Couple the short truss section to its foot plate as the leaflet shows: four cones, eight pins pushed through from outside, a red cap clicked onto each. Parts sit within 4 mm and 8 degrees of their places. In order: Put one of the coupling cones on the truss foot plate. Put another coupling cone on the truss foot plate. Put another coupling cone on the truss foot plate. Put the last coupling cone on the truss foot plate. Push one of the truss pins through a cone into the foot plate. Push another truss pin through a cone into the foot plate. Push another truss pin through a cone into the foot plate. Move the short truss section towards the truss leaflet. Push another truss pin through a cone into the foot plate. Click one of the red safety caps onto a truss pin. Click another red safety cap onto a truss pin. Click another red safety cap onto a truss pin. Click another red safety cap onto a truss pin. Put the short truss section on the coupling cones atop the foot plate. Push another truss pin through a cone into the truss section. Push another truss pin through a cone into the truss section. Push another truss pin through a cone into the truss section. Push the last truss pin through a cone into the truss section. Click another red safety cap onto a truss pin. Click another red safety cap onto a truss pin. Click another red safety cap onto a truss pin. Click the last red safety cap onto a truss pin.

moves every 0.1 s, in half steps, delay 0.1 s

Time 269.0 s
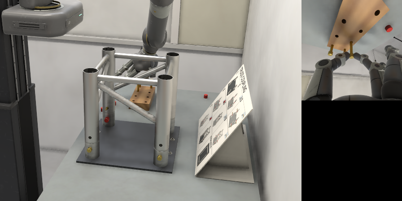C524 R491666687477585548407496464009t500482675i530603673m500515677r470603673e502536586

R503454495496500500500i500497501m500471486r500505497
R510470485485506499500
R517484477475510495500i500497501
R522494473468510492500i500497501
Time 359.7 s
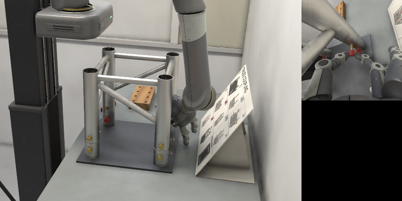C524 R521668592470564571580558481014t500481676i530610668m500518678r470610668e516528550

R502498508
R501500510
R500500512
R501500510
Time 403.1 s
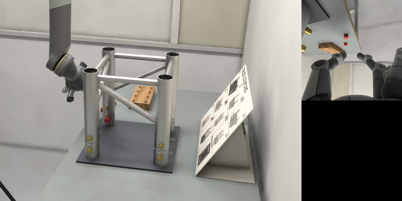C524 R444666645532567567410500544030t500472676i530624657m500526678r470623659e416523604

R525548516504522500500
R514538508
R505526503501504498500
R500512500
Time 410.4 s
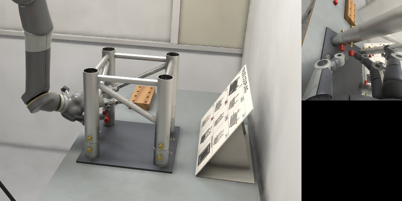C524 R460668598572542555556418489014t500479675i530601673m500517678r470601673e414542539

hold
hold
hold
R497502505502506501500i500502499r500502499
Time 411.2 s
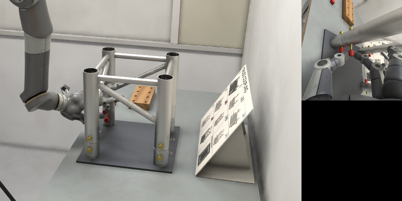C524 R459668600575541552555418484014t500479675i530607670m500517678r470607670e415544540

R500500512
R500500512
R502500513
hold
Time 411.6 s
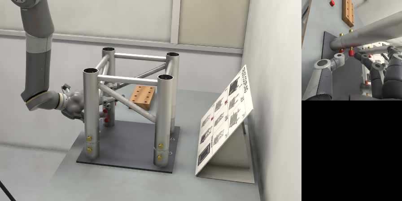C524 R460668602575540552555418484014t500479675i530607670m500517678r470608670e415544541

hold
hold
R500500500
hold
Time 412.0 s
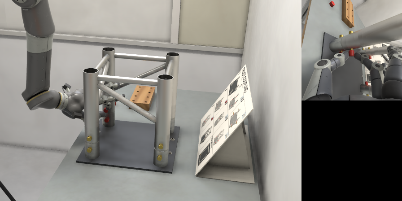C524 R460668603575541552555418484014t500479675i530607670m500517678r470608670e415544541

Rt500501500m500498499
Rt500499500m500499500
Rt500498500m500502500
Rt500497500m500503500
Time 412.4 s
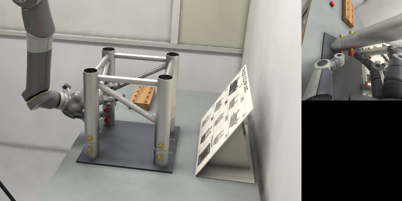C524 R460668603575541552555418484015t500478676i530607670m500517678r470608670e416544542

Rt500497500m500503500
Rt500498500i500503498m500504500r500503498
Rt500499500i500510493r500510493
Ri500513491r500513491
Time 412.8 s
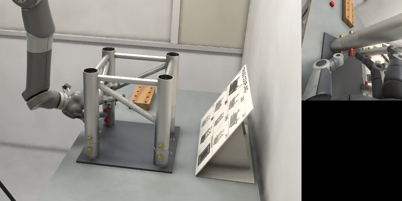C524 R460668603575541552555418484022t500475676i530608669m500520678r470608669e416544541

Ri500511492r500511492
Ri500508494r500508494
Ri500505496
Rr500503498
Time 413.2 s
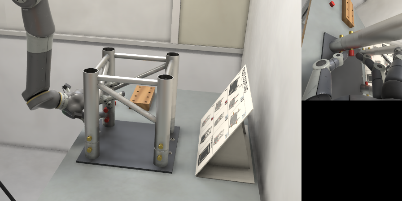C524 R460668603575541552555418484024t500475676i530621660m500522678r470622660e416544541

Ri500501499
R498500495
R499500486497498501500
R495500477497494501500r500502498
R489500471498492504500
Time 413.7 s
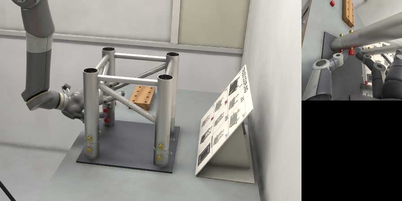C524 R460668602575541552555418485024t500475676i530624657m500522678r470623659e415544541

R479502477499492506500
R463504489498492508500
R453502499500492509500
R451498503500494509500
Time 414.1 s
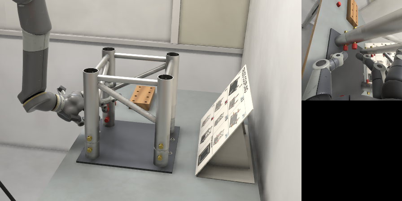C524 R454668597570545556559420490024t500475676i530624657m500522678r470623659e414541538

R450496504500492509500
R448492508498490508500
R446486511497488505500
R444482515498488504500e500478504
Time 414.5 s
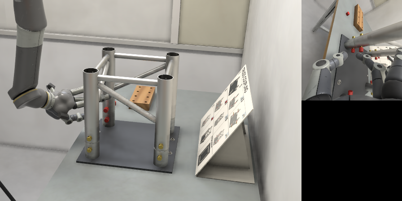C524 R443667598563550559565424494024t500475676i530624657m500522678r470623659e413537537

R444482515497488501500t500492500m500509500
R444484515496486498500t500483500m500517500r500503497
R455488512492482493500t500476500m500524500
R476492507488476493500t500473500m500526500
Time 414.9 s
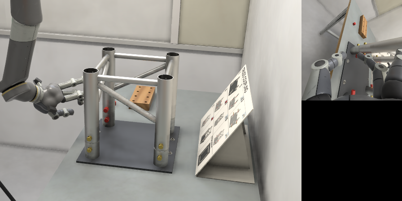C524 R430664601557552564565424503038t500469676i530624657m500530678r470623659e413534537

R492496507483472493500t500477500m500522500
R501498507482470492500
R503496506481468489500
R504496505480468491500
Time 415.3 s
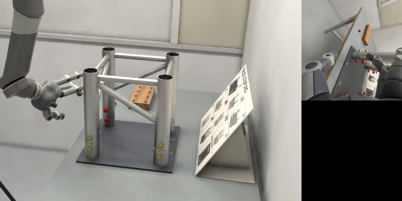C524 R427663603547556568558422524092t500442676i530624657m500557679r470622659e414528542

R504496505480470491500
R505496507480470491500
R503496506482468492500
R503496504482468492500
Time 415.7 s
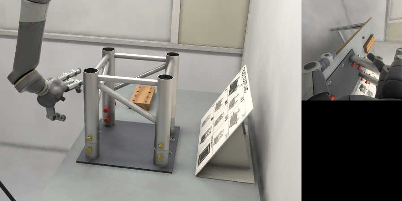C524 R427662604535564569543424549097t500439676i530624657m500559678r470622659e415520551

R504496505480470491500
R503498506480470491500
R503498506480470491500
R503496506480470491500
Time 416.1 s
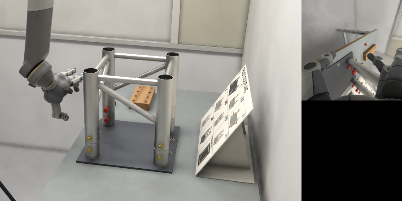C524 R428661605524572566523430568097t500439676i530624657m500559678r470622659e415513560

R503496506480468491500
R502498505480468491500
R503498504480470491500
R503496506481470489500
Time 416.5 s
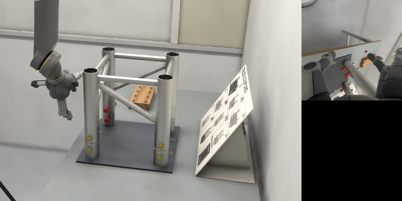C524 R428661606515579560503439579097t500439676i530624657m500559678r470622659e414507570

R503496506481470489500
R503498506480470491500
R503498506482468492500
R502498505482468492500
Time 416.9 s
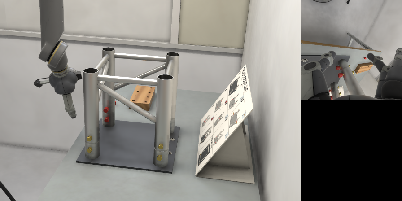C524 R429661607508587549477454586097t500439676i530624657m500559678r470622659e412502580

R502496505480470491500
R501496507481470489500
R501498507481470489500
R503500506480468491500
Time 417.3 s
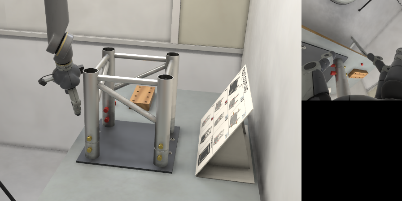C524 R429660608504592539456467583097t500439676i530624657m500559678r470622659e410499589

R503498506480468491500
R502498505480470491500
R502498505482470490500
R502498505482470490500
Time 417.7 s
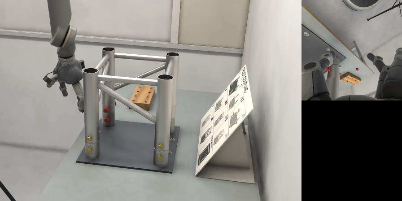C524 R429660609503597524432484572097t500439676i530624657m500559678r470622659e407496598

R502500505485476494500
R501500503492488498500
hold
hold
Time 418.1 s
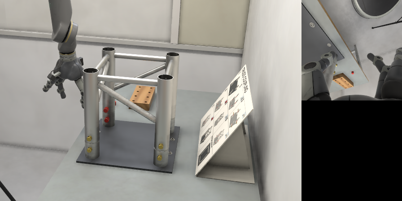C524 R430660610505599516420494560097t500439676i530624657m500559678r470622659e404495605

hold
hold
R501500503491488495500
R502500505484474491500
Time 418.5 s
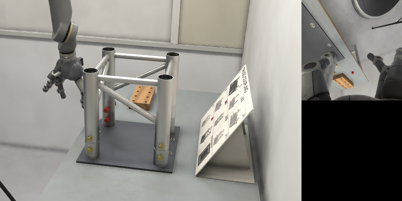C524 R430660610505599515420494560097t500439676i530624657m500559678r470622659e404495605

R501498507482468490500
R501498507481468489500
R501500503482470492500e501496494
R500500504483472493500e513498464
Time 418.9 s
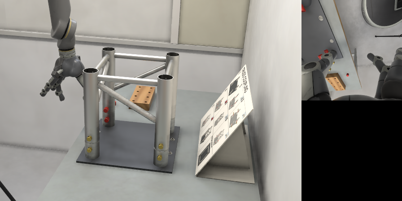C524 R431660611510599504409507541097t500439676i530624657m500559678r470622659e402494609

R504498505484472491500
R503498504482472490500
R502498508482470490500
R501500510482468492500
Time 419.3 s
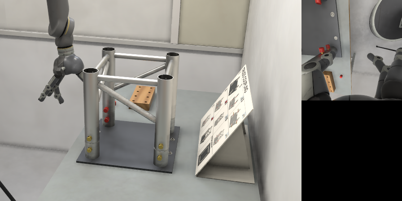C524 R431659611516599494403517518097t500439676i530624657m500559678r470622659e403494605

R503500506480468491500
R503500504481470489500
R502500505482470490500
R503500506482468492500
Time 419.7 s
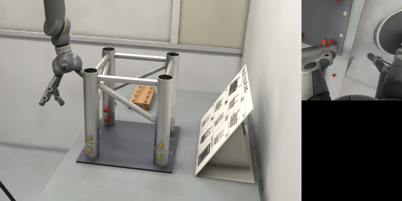C524 R432659613525596485403524491097t500439676i530624657m500559678r470622659e401496613

R506500506480470491500
R506502506481470489500
R507502504481468489500
R512500502481470489500
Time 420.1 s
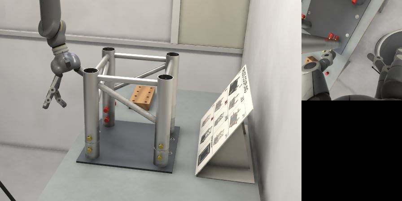C524 R433659614536591479411527464097t500439676i530624657m500559678r470622659e399498621

R514498503481470489500
R516500504481470489500
R517500502481470489500
R518500501481470489500
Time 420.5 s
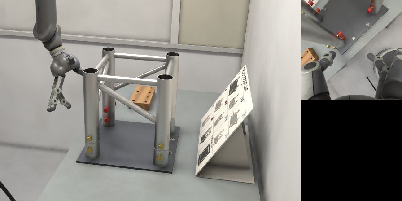C524 R437659615548584476424526440097t500439676i530624657m500559678r470622659e396502628

R517502502481470489500
R517500502481470489500
R517500502479470488500
R520500502479470488500
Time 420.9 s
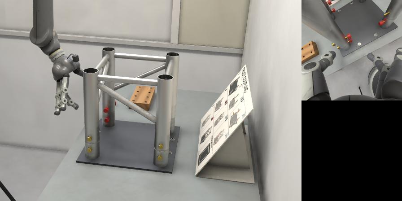C524 R441659615560577477443521421097t500439676i530624657m500559678r470622659e395507634

R520500502481470489500
R520500502481470489500
R519500499479470488500
R522500501479470488500
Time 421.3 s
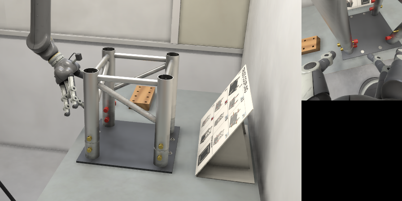C524 R446659616571568481464511407097t500439676i530624657m500559678r470622659e393514640

R524504497482476490500
R526510498488482493500
R530514496493490496500
R531520494
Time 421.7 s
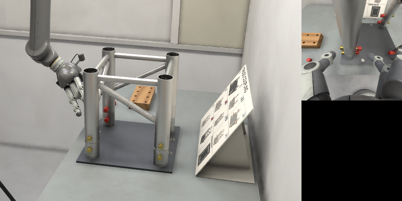C524 R451660616578561486483500401097t500439676i530624657m500559678r470622659e393521643

R531524494
R531524494
R527520497
R520516497
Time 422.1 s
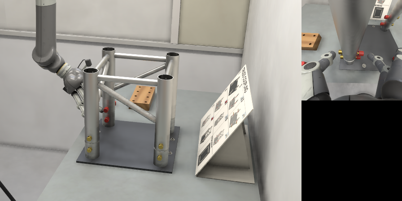C524 R457664615579560487485499401097t500439676i530624657m500559678r470622659e396526641

R513508498
hold
hold
hold
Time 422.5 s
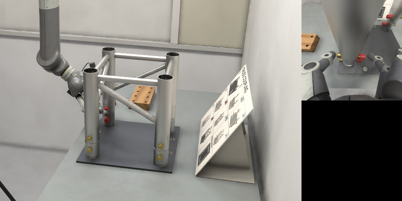C524 R461667614579560487485499401097t500439676i530624657m500559678r470622659e398528640

hold
Rt500506500m500496500r500502498
R498500499t500512500m500489500
Rm500489500
Rt500501500m500497500
Rt500506500i500496503m500490499r500500499
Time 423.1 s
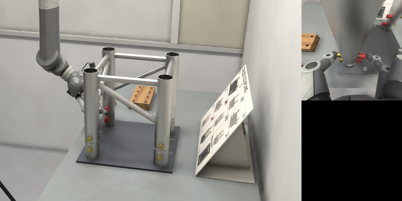C524 R461667615579560487485499401081t500446676i530624657m500551678r470621660e398528640

Rt500515498i500493506m500477496r500497502
Rt500522497i500492506m500468493r500494505
Rt500522497i500492506m500471494r500495504
R499500497t500526496i500492506m500468493r500496503
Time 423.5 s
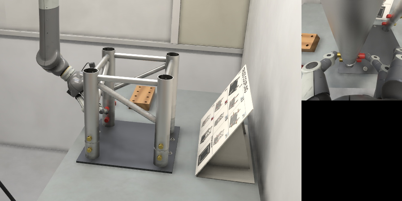C524 R461667614579560487485499401077t500447676i530618662m500547678r470615666e398528640

Rt500523497i500492505m500471495r500496503
Rt500521497i500492505m500474495r500496503
Rt500515498i500495503m500481497r500498501
Rt500505500i500502499m500493500r500501499
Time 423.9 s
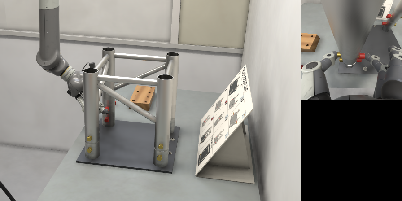C524 R461667614579560487485499401076t500447676i530608669m500547678r470610669e398528640

Rt500499500i500505497m500501500r500503498
Rt500498500i500505497m500502500
Rt500497500m500503500
Rt500497500m500504500
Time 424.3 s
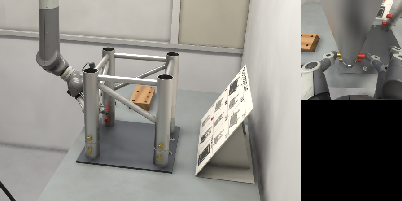C524 R461667614579560487485499401080t500445676i530610668m500548678r470612668e398528640

Rt500493500i500506495m500509500r500506495
Rt500493500i500509493r500507495
Rt500496500i500510492r500505496
R500500500t500501500i500507494r500505496
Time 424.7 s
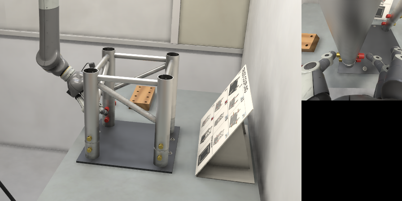C524 R461667614579560487484499401094t500439676i530616663m500556678r470614666e398529640

Rt500502500i500504496r500507494
Ri500503498r500507494
hold
hold
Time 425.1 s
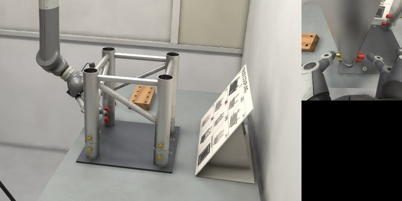C524 R461667614579560487485499401095t500439676i530624657m500558678r470622659e398529640

R490490501
R477480505t500504500m500496500
R463470509t500512500m500488500
R456466510m500488500
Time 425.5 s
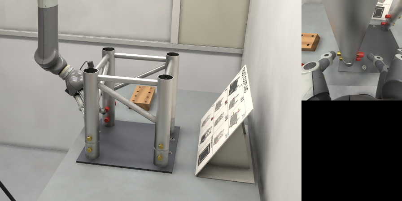C524 R459665615579560487485499401094t500440676i530625657m500557678r470624657e397526641

R461472517505508503500t500509500m500488500
R473482524510516508500t500511500m500488500e481460506
R488492530515522510500t500511500m500488500e488462498
R498498533518526512500t500512500m500488500e495464488
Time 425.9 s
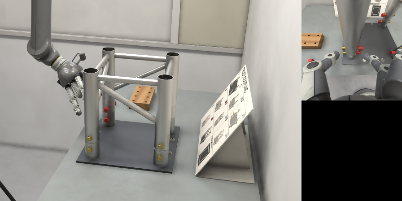C524 R450659618576563485479502402067t500452676i530625657m500542678r470624657e392518643

R501500532520526513500t500512500m500488500e500466484
R502498533522526514500t500512500m500495500e501466482
R502498533521528516500t500505500m500495500
R503498531521528516500t500505500
